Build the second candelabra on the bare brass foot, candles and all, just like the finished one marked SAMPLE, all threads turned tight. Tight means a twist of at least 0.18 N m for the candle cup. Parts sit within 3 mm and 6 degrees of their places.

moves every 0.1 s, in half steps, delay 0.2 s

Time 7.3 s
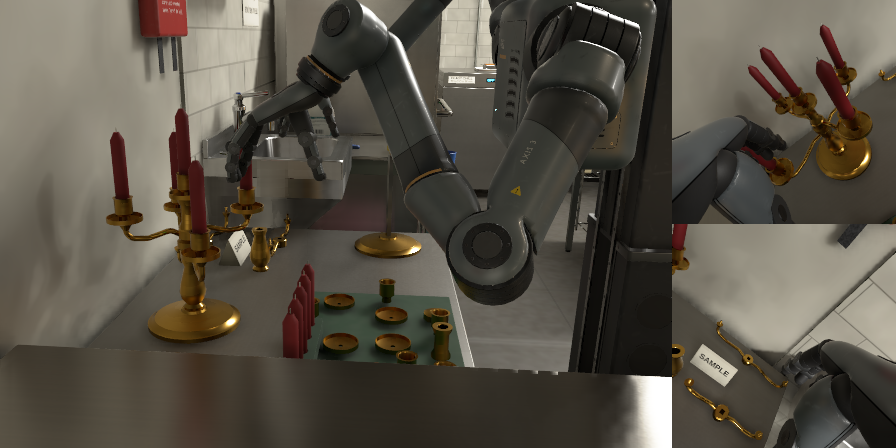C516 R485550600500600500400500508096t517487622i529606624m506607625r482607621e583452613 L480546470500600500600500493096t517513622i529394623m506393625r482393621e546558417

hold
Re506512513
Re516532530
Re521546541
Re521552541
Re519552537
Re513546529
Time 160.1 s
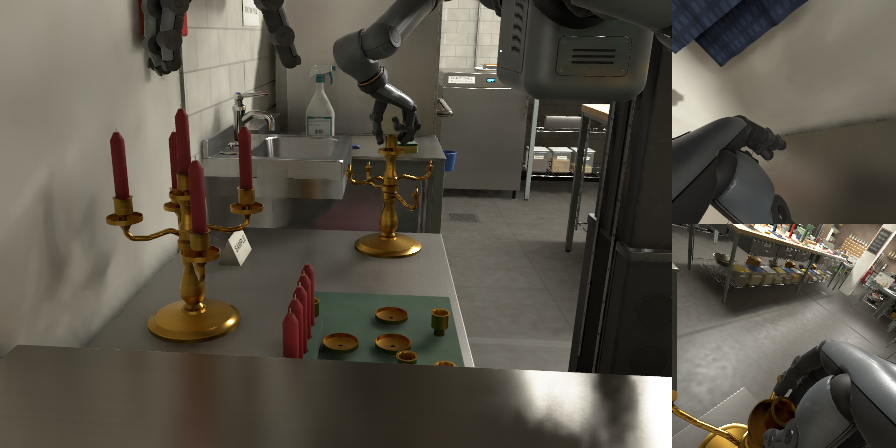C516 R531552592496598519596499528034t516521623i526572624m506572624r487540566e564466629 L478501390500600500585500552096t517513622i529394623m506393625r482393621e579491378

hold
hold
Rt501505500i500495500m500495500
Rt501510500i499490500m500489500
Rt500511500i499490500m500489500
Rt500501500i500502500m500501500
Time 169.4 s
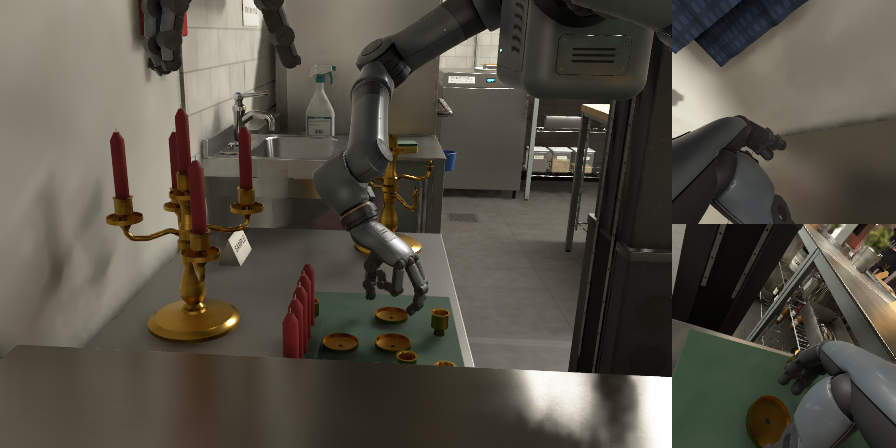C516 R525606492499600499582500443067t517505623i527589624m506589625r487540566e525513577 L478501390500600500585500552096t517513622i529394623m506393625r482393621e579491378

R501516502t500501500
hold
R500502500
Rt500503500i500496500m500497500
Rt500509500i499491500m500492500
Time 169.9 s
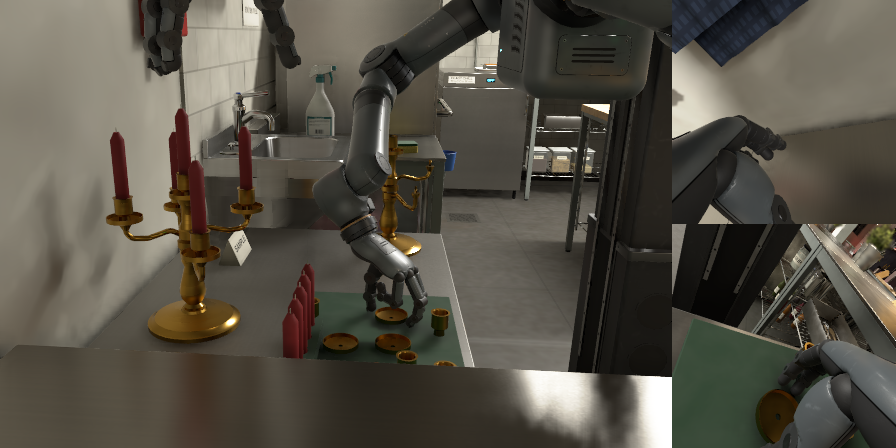C516 R525609492499600499582500443065t517506623i527587624m506588625r487540566e526515575 L478501390500600500585500552096t517513622i529394623m506393625r482393621e579491378

Rt500502500i500498500m500499500
Rt500506500i500497500m500498499r500500499
Rt500503500i500496500m500496500r500500501
Rt500504500r500500501
Rt500499500i500500501m500495500
Rt500503500i500499500m500500499
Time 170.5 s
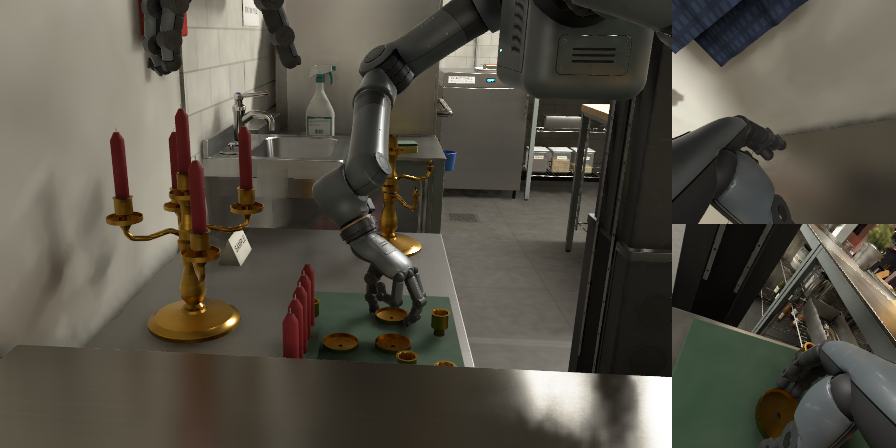C516 R525609492499600499582500443052t517512624i527581624m506581625r487540567e526515575 L478501390500600500585500552096t517513622i529394623m506393625r482393621e579491378

Rt501508500i500497500m500499500r500500498
Rt501513499i500495499m500497499r500500497
Rt501511499r500500497
Rt500511499i500494499m500494499r500500497
Ri499493500r500500497
Rr500500497
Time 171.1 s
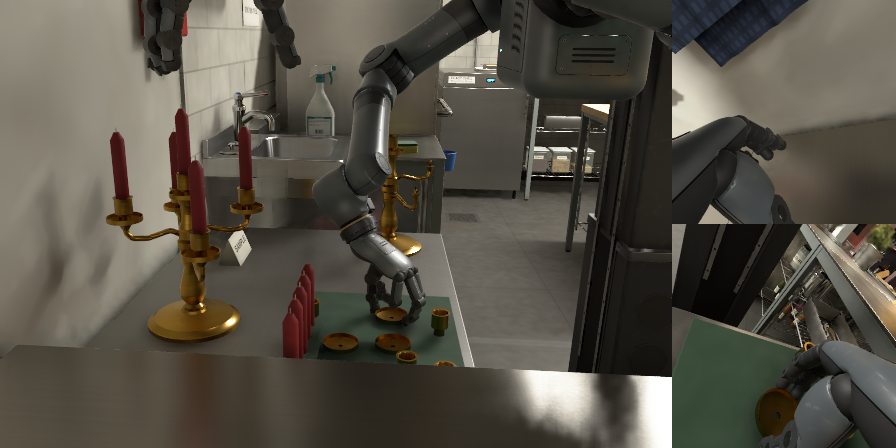C516 R525609492499600499582500443050t517514624i527580625m506581624r487540564e526515575 L478501390500600500585500552096t517513622i529394623m506393625r482393621e579491378

Rr500500497
R500498500
R500490500t501511499m500495499r500501497
R500478500
R499462503
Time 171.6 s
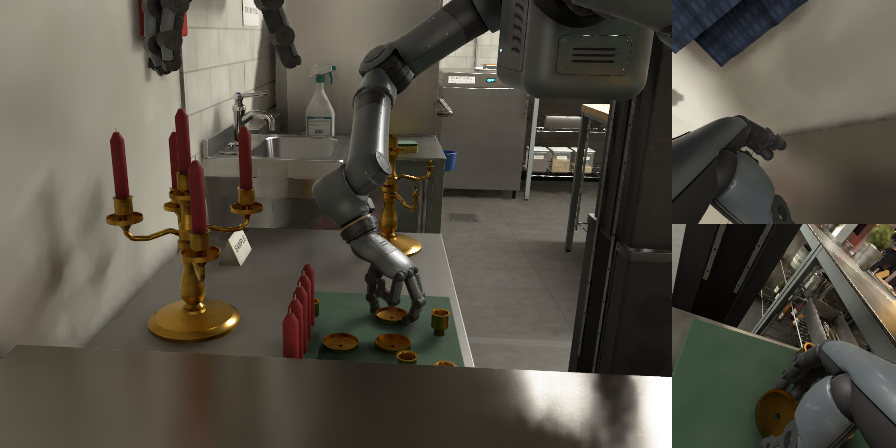C516 R525609492499600499582500443050t516514624i527580625m506580624r487540560e526515575 L478501390500600500585500552096t517513622i529394623m506393625r482393621e579491378

R496448506r500501499
R488434517500498500500e484460527
R478424530502496499500e485454535
R467422544502496499500e491450544
R460426556499496498500e496448548
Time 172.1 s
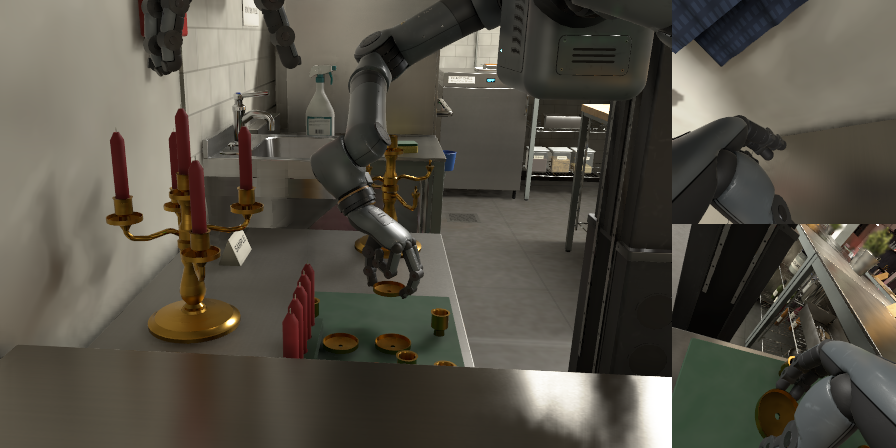C516 R523593496498600499583501444050t516514624i527580625m506580624r487542557e523506583 L478502390500600500585500552096t517513622i529394623m506393625r482393621e579491378

R454434567499496498500e504454551
R453440575502496499500e510460550
R455446578502496499500e513460547
R454450583502494499500e514458544
R456454586
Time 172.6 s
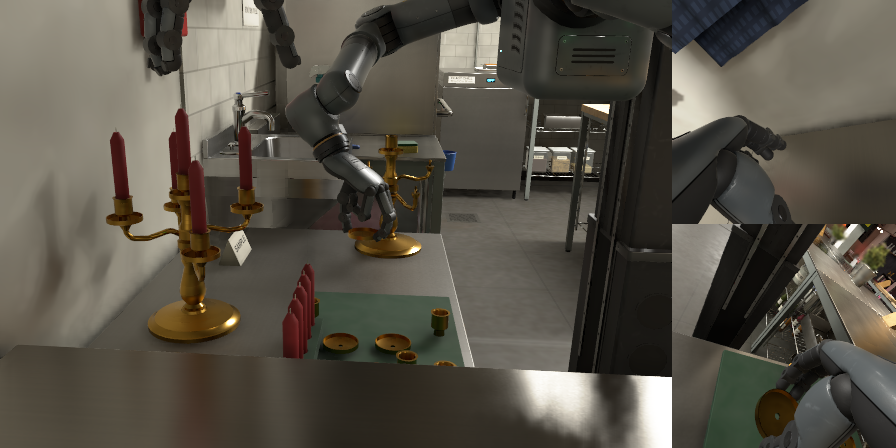C516 R511575514499600499585501447050t516514624i527580625m506580624r487542557e525493597 L478501390500600500585500552096t517513622i529394623m506393625r482393621e579491378

R460458589500496500500
R467462595500494500500
R472464597501494497500
R475466599502496499500e527466536
R482470599502496499500e533464538
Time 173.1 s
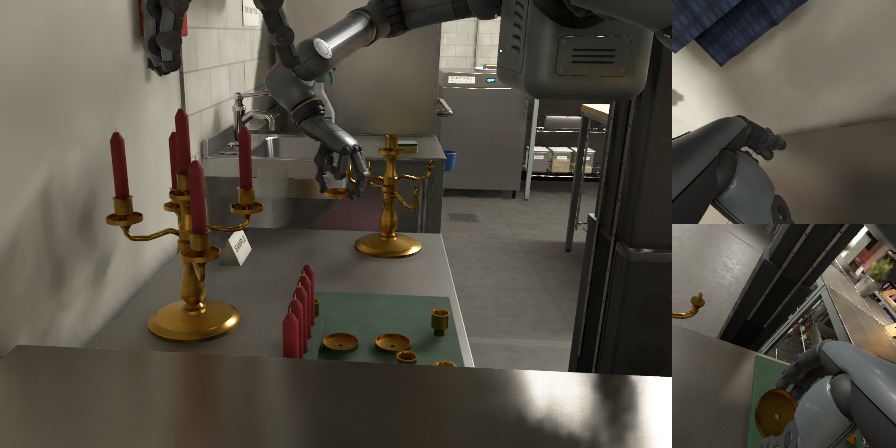C516 R502565536498600499587501451050t516514624i527580625m506580624r487542557e530486607 L478502390500600500585500552096t517513622i529394623m506393625r482393621e579491378

R489472600502494499500e537468538
R494474602
R499478604502496499500
R506480605500494500500
R515482603500494500500
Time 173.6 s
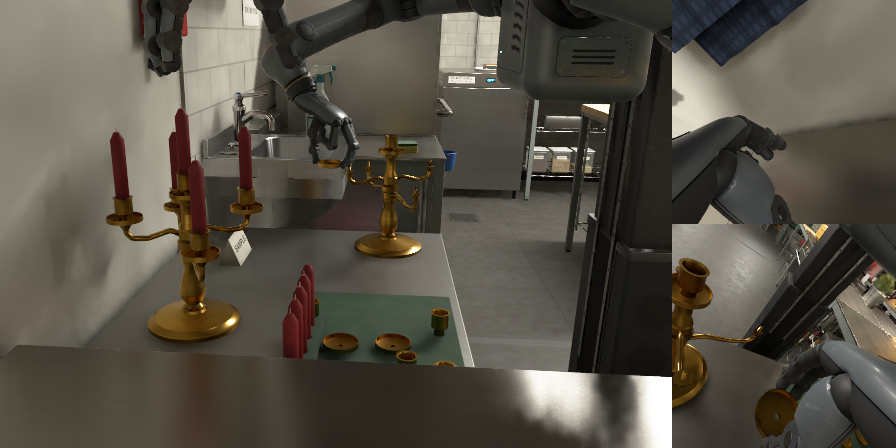C516 R498556566499600499590501456050t516514624i527580625m506580624r487542557e543476620 L478502390500600500585500552096t517513622i529394623m506393625r482393621e579491378

R520484601502496499500t502511499r500501499e547472527
R526488600502496499500e546470523
R533488599502494499500
R539490599502494499500
R543494597502494499500
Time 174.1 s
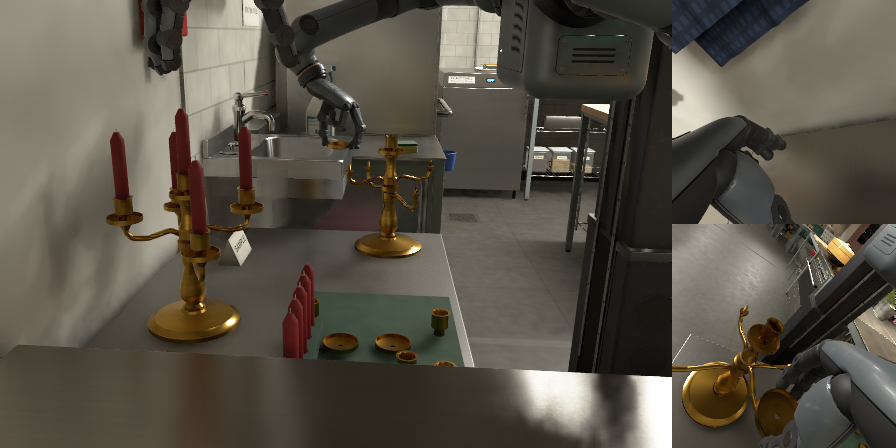C516 R504552594499600499592501460050t517514624i527580625m506580624r486543556e556469627 L478502390500600500585500552096t517513622i529394623m506393625r482393621e579491378

R545498594
R547500588500496500500
R544504577500494500500
R537508560
R525512539502496499500
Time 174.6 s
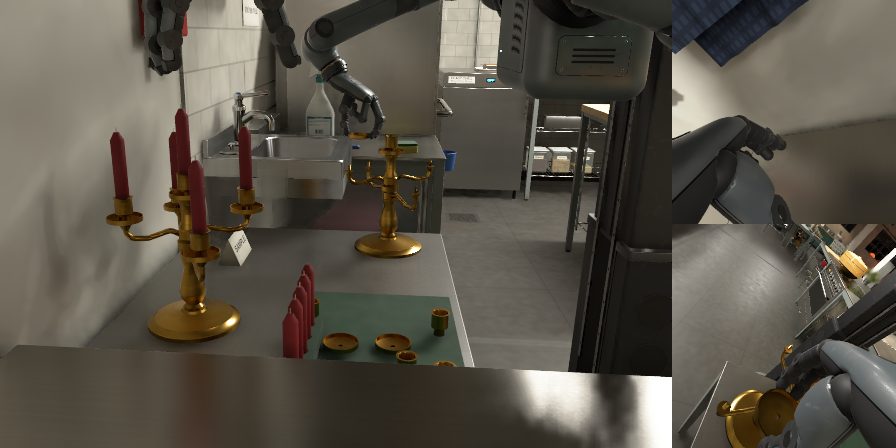C516 R515552617498600498593501464050t517514624i527580625m506580624r486543556e568465630 L478501390500600500585500552096t517513622i529394623m506393625r482393621e579491378

R516514521
R507510510
R502506504
R500504500
R499504498
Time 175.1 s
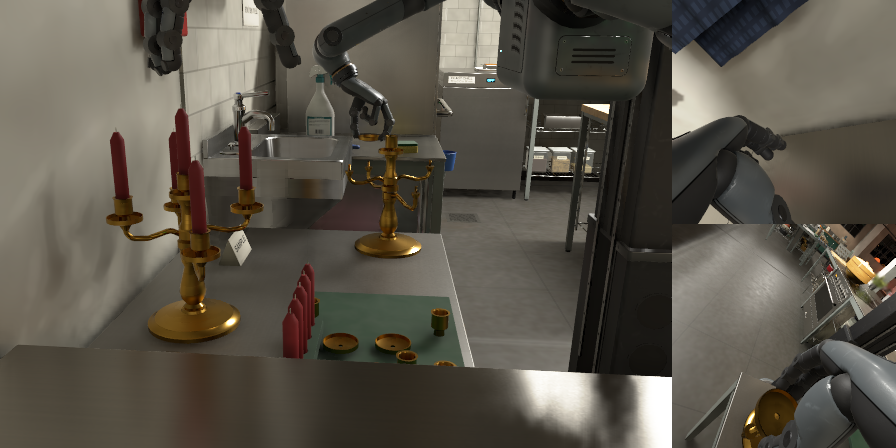C516 R520555625499600499594501466050t517514624i527580625m506580624r486543556e573464631 L478501390500600500585500552096t517513622i529394623m506393625r482393621e579491378

hold
R500502500
hold
hold
hold
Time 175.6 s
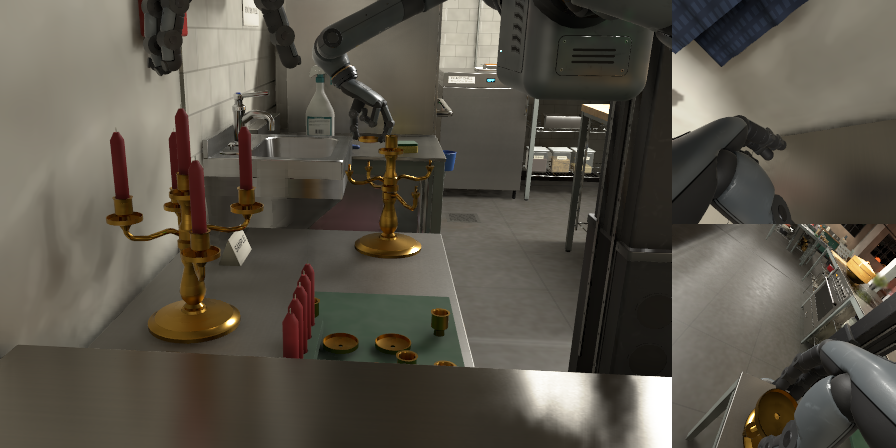C516 R520556625499600499594501466050t517514624i527580625m506580624r486543556e572464631 L478501390500600500585500552096t517513622i529394623m506393625r482393621e579491378

R501508497
R501520497503500501500
R501536497
R499544498
R500538500
R500526500
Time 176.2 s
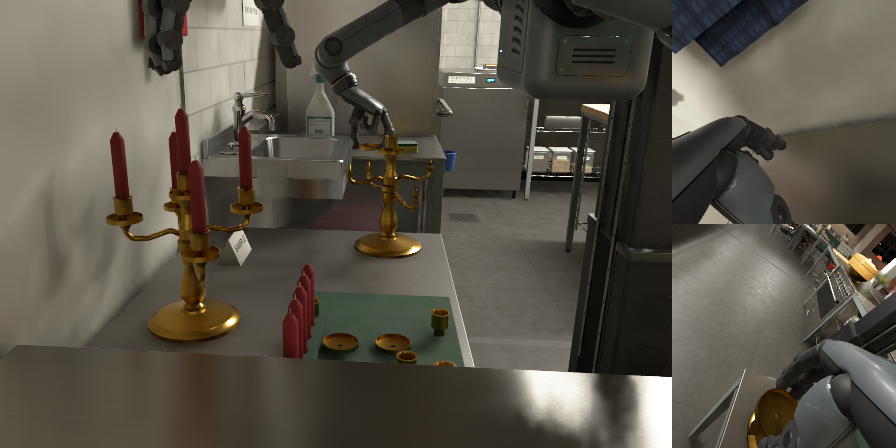C516 R520562624498600500594502466050t517514624i527580625m506580624r486543556e570468631 L478501390500600500585500552096t517513622i529394623m506393625r482393621e579491378

R500514500
hold
hold
hold
R500502500501500502500
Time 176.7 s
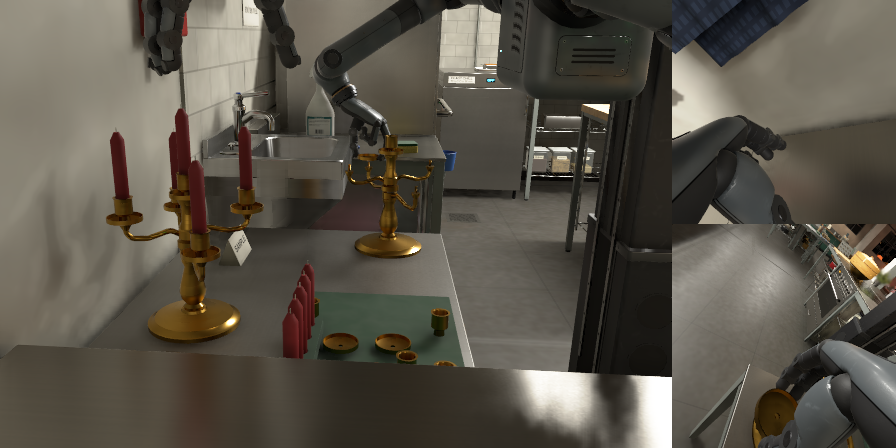C516 R520566624498600500594502466050t517514624i527580625m506580624r486543556e569469631 L478501390500600500585500552096t517513622i529394623m506393625r482393621e579491378

R500508500t500511498
R501510502e490498498
R500510500e495496498
hold
hold
hold
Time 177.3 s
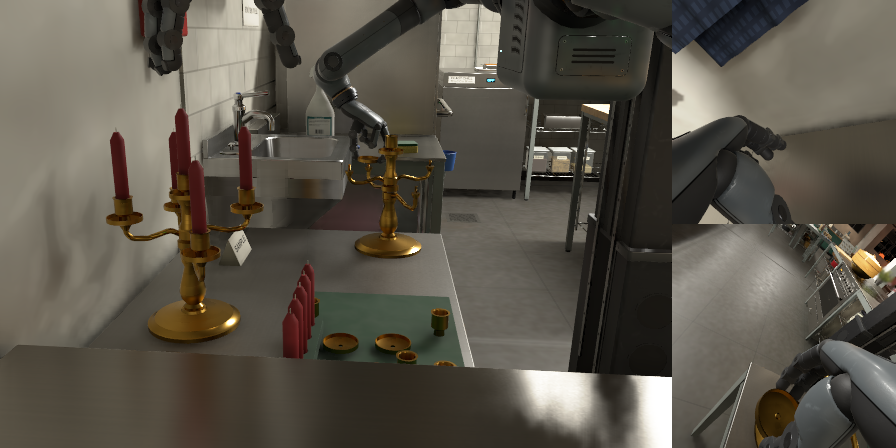C516 R520568625497600501594503466050t516514623i527580625m506580624r486543556e568469631 L478501390500600500585500552096t517513622i529394623m506393625r482393621e579491378

hold
R501506502
R500510500
R500512500
R500510500t501508500i500496500m500496500
Rt500503500i500499500m500499500
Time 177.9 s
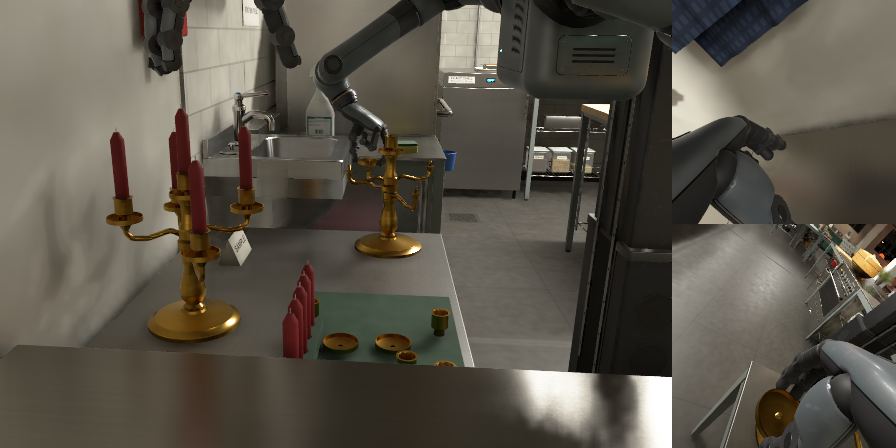C516 R520570624498600501594502466050t516514623i527580625m506580624r486543556e568470631 L478501390500600500585500552096t517513622i529394623m506393625r482393621e579491378

Rt500499500i500501500m500501500
Rt500499500i500501500
Rt500498500i500502500m500502500
Rt500498500i500503500m500503500
Rt500495500i501505500m500505500r500499502
Rr500499505
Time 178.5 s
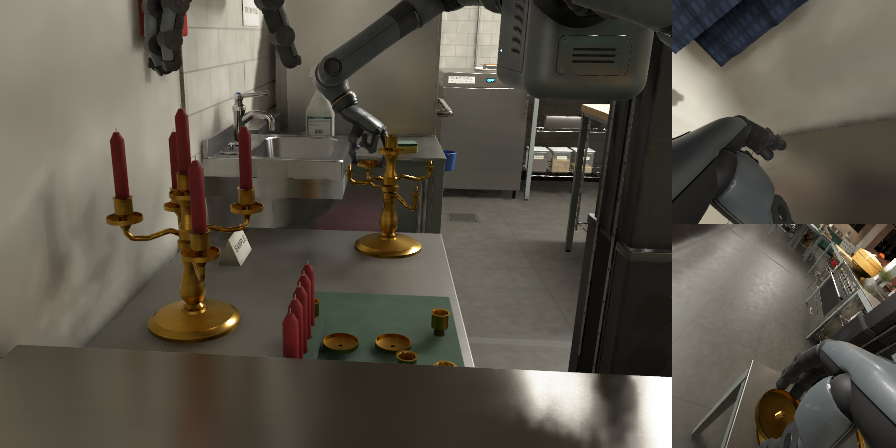C516 R520571624498600501594503466054t516511623i527582625m506582625r486543556e567471631 L478501390500600500585500552096t517513622i529394623m506393625r482393621e579491378

Rr500499505
Rt501499500r500499505
Rr500499505
Rr500499504
Rr500499503
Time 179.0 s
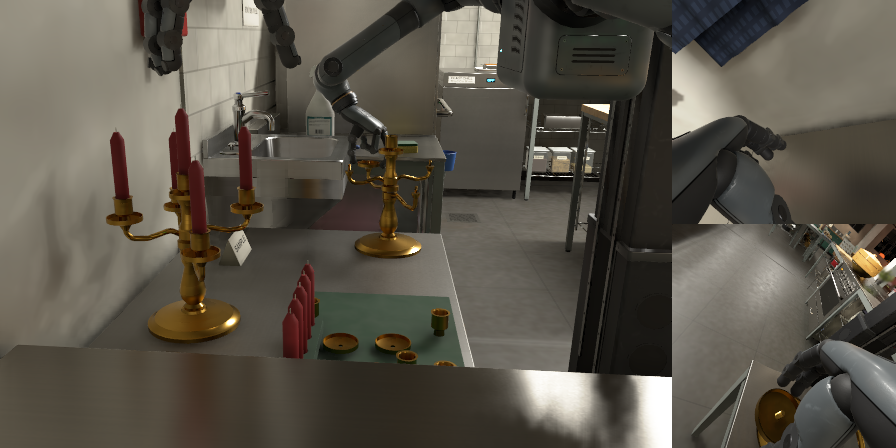C516 R520571624498600501594503466063t517507623i527586625m506587625r487541563e567471631 L478501390500600500585500552096t517513622i529394623m506393625r482393621e579491378

hold
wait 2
Re503502501 L500498500e497506499
Re507508501 Le493510499
R500498500e510512502 Le493514499
Re512512501 Le493516499
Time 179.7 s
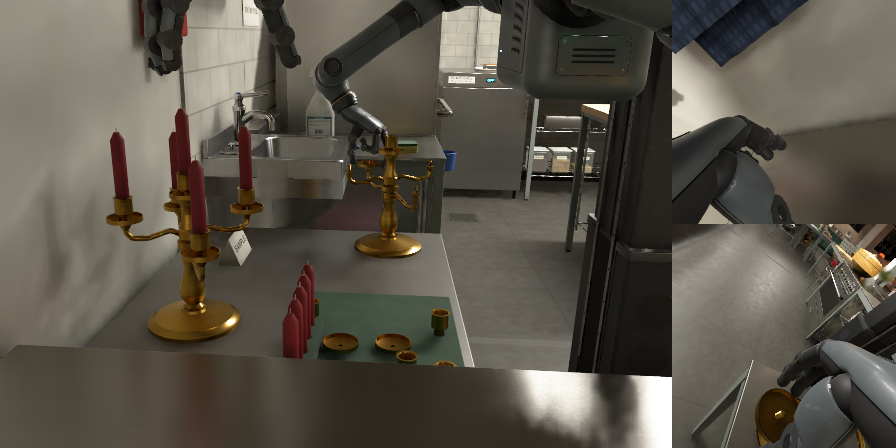C516 R520571624497600501594503466063t517507623i527586625m506587624r487540566e568471631 L478501390500600500585500552096t517513622i529394623m506393625r482393621e578492378

Re511514499 Le492516497
Re513520500 Le488520497
Re515522500 Le488522497
Re513522500 Le488520499
Re512522501 Le488518499
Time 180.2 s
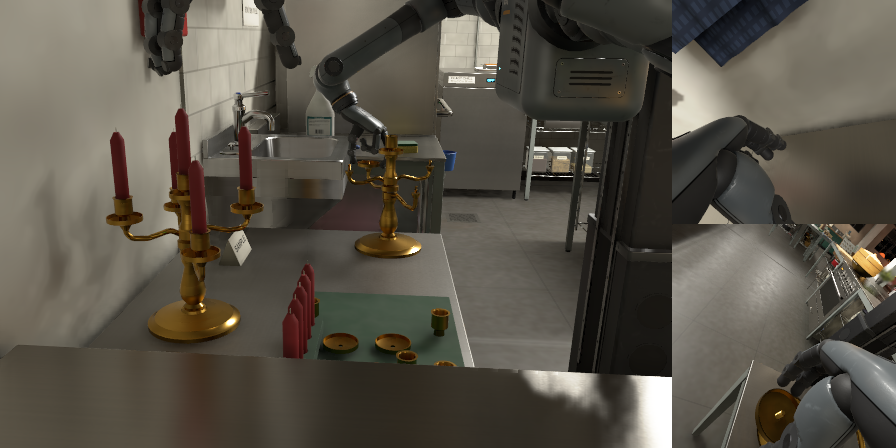C516 R520571624497600501594503466063t517507623i527586625m506587625r487540566e571476631 L478501390500600500585500552096t517513622i529394623m506393625r482393621e575497378

Re511520499 L502500499e491516500
Re511522499 Le491516500
R500500500e511522499 L500500500e493512499
R500502500e506516499 Le494510501
R500502500e504510498 Le496508500
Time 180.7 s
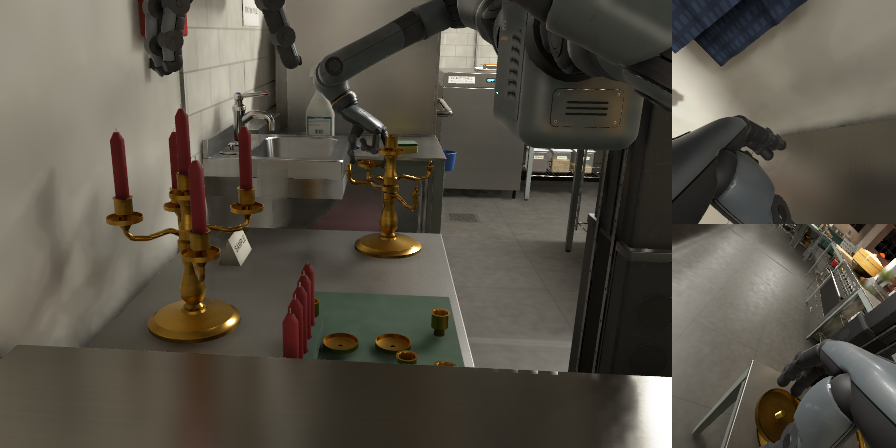C516 R520571624497600501594503466063t517507623i527586625m506587625r487540566e574482631 L478501390500600500585500552096t517513622i529394623m506393625r482393621e573501377

Re504506500
hold
hold
hold
L500502500
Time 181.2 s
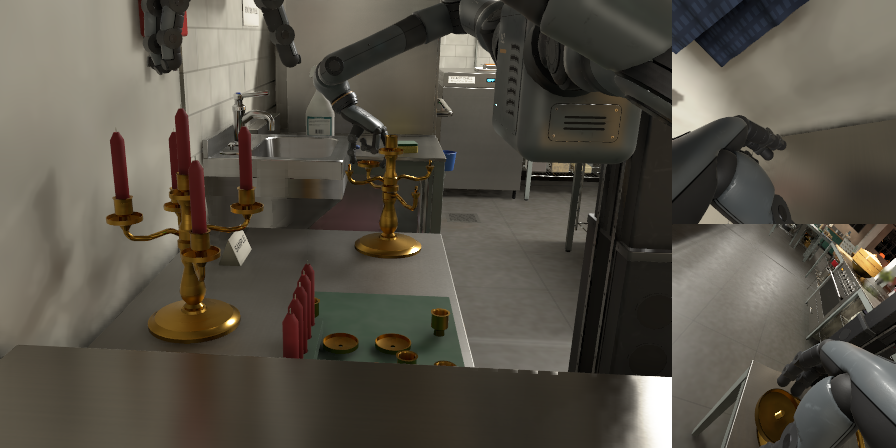C516 R520571624497600501594503466063t517507623i527586625m506587625r487540566e575484631 L478501390500600500585500552096t517513622i529394623m506393625r482393621e572502377

hold
R500492500
R500480500
R497464493500504500500
R492450482502508499500t500502500i500501499m500499500
R482442460502512499500t500506500i500496499m500494500
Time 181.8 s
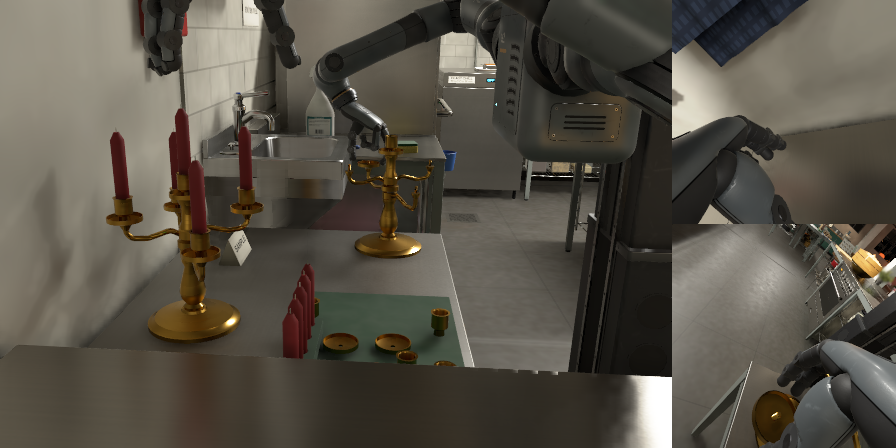C516 R520566624498600501594503465063t517507623i527586625m506587625r487540566e576482631 L478501390500600500585500552096t517513622i529394623m506393625r482393621e572502377

R471442436504518498500i499490500m500489500
R462450418503520497500t500505500i499494500m500495500
R460462408503520497500t500504500i500495500m500495500
R462472403501520497500t500504500i500497500e456502491
R465480400502520499500t500504500
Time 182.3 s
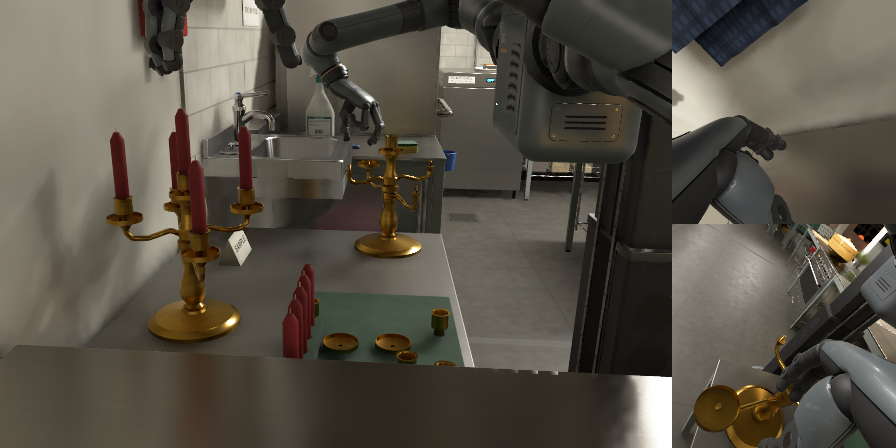C516 R513553609499600504588502453049t517513623i526579625m506579625r487540566e573481630 L478501390500600500585500552096t517513622i529394623m506393625r482393621e572502377

R469486400502520499500t500502500
R472490396501520497500t500507499i500496499m500496499r500501498
R478494395501520497500t500501500i500499500m500499500r500501500
R483498396501520497500m500501500r500500501
R488504393501520497500e451504479
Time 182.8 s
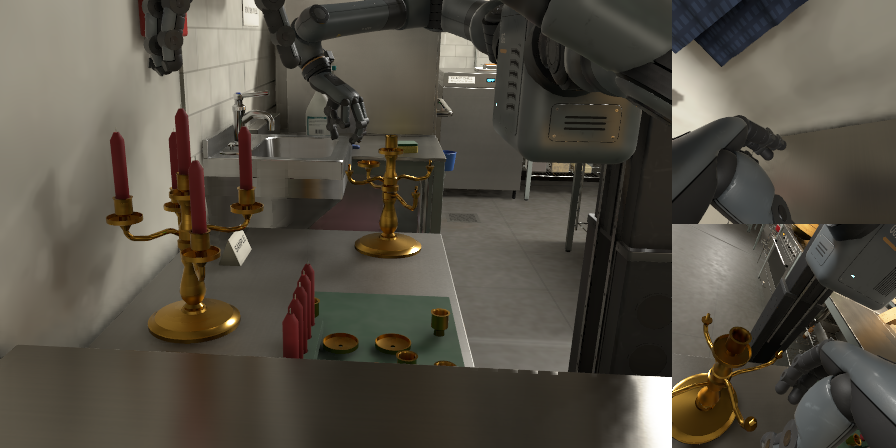C516 R504549578503600506576502436038t517520623i526574624m506574624r487541565e558484627 L478501390500600500585500552096t517513622i529394623m506393625r482393621e572502377

R492508391502520499500i500501500e452506478
R499510393500520500500e457510478
R505512392499520498500e459514477
R510516396499520498500e460510475
R516520396501520497500
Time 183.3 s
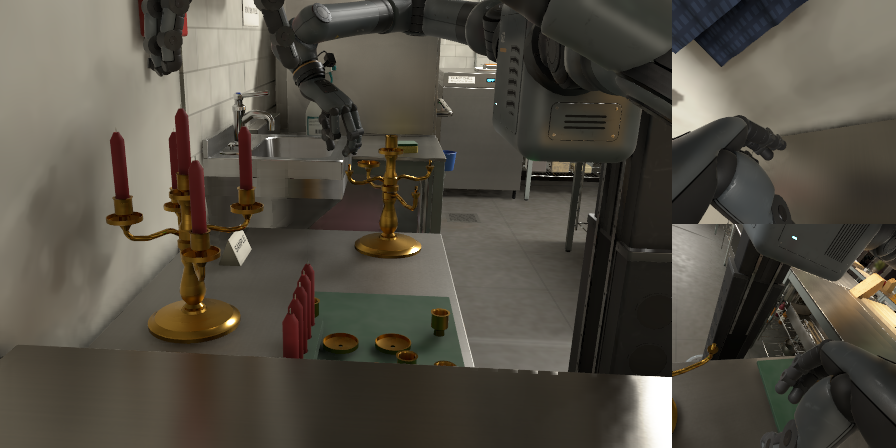C516 R503550549507599507563501422041t517518623i526576624m506576624r487540567e545486620 L478502390500600500585500552096t517513622i529394623m506393625r482393621e572502377

R522524395501522497500
R526524400499520498500
R534528401499520498500
R538532405500520500500e464508466
R543536407500520500500e466506465
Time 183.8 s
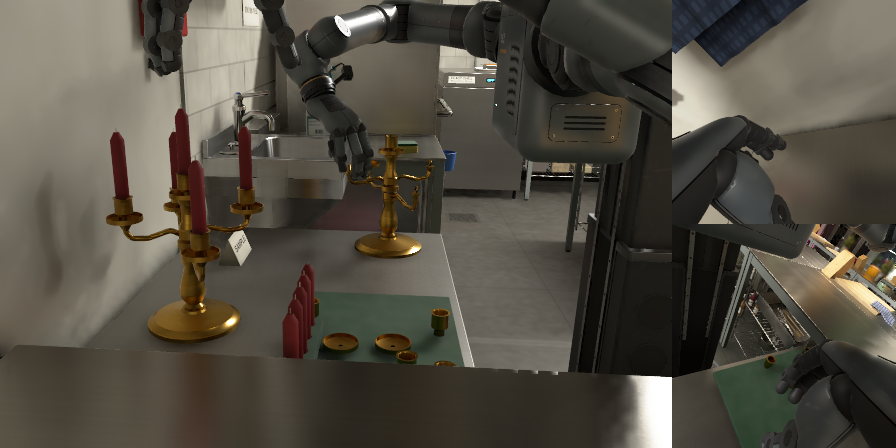C516 R509556521512599508547501412042t517518623i526576624m506576624r487540567e533491612 L478501390500600500585500552096t517513622i529394623m506393625r482393621e572502377

R547538410499518498500e464514459
R549542416499518498500e467516458
R554546420497518499500e467518456
R556552426497518499500e467522453
R557556428497520499500e469520446 Le498498501
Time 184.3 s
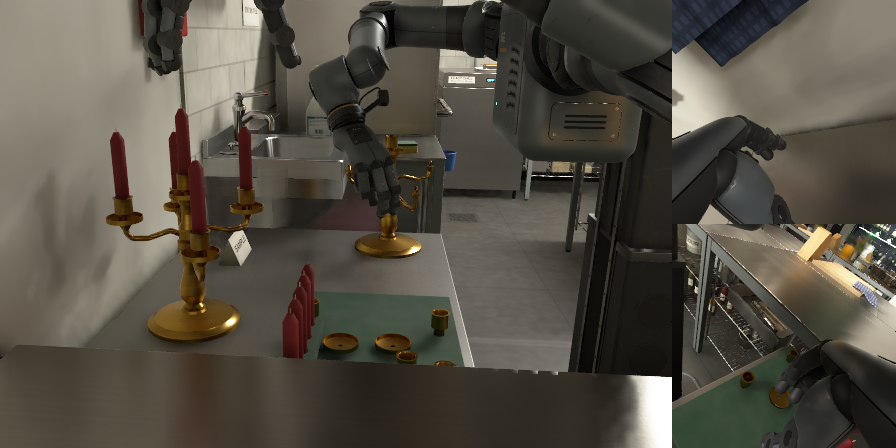C516 R521566499515599507533502405042t517518623i526576624m506576624r487540567e525493602 L478502390500600500585500552096t517513622i529394623m506393625r482393621e572502377

R558564436499518498500
R557568443499516498500
R551572457497516499500
R539568471496512500500
R526560486497508499500
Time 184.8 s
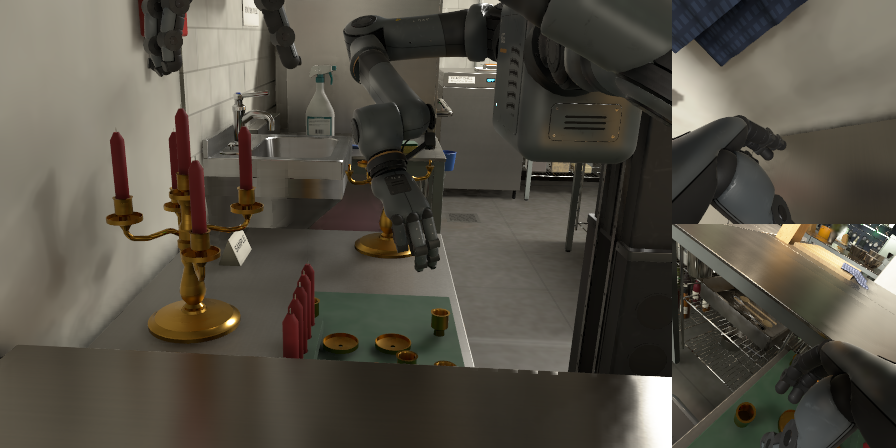C516 R537584480519598504515502401042t517518623i526576624m506576624r487540567e517505586 L478502389500600500585500552096t517513622i529394623m506393625r482393621e572502377

R517546494498506501500
R508528498498504501500
hold
hold
hold
